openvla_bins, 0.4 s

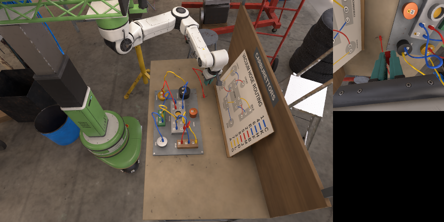R 244 -171 1129, -4 37 93, -91 37 -19, 12. Base. Camera 1125, -7 -55 -84

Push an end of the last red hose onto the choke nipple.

117 173 141 165 96 117 0 128 128 128
